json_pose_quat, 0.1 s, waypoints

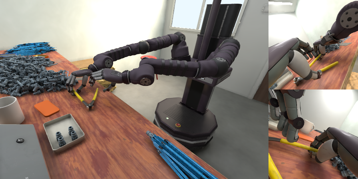R 972 -182 16, 56 17 -81, 83 -12 54, 0, tips 14 41 138, 21 47 141, 4 46 140, -13 46 135, -28 49 120. L 869 -96 62, 38 -57 -73, -58 47 -66, 52, tips 15 -8 140, 21 -75 141, 4 -76 141, -12 -76 136, -27 -78 121. Camera 1142 475 391, -58 -65 -49, -76 65 3
{"right": {"position": [0.972, -0.182, 0.016], "rotation": [0.135, 0.697, 0.648, 0.274], "gripper": 0.000, "thumb": [0.014, 0.041, 0.138], "index": [0.021, 0.047, 0.141], "middle": [0.004, 0.046, 0.140], "ring": [-0.013, 0.046, 0.135], "little": [-0.028, 0.049, 0.120]}, "left": {"position": [0.869, -0.096, 0.062], "rotation": [0.066, -0.366, 0.856, -0.359], "gripper": 0.052, "thumb": [0.015, -0.008, 0.140], "index": [0.021, -0.075, 0.141], "middle": [0.004, -0.076, 0.141], "ring": [-0.012, -0.076, 0.136], "little": [-0.027, -0.078, 0.121]}}

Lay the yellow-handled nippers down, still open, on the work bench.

{"right": {"rotation": [0.134, 0.693, 0.653, 0.275], "thumb": [0.015, 0.031, 0.140], "index": [0.021, 0.053, 0.141], "middle": [0.004, 0.052, 0.141], "ring": [-0.013, 0.053, 0.135], "little": [-0.028, 0.053, 0.120]}, "left": {"position": [0.867, -0.078, 0.076], "rotation": [0.060, -0.355, 0.860, -0.361], "gripper": 0.076, "thumb": [0.015, 0.005, 0.139], "index": [0.021, -0.088, 0.141], "middle": [0.004, -0.088, 0.140], "ring": [-0.012, -0.089, 0.136], "little": [-0.027, -0.090, 0.121]}}
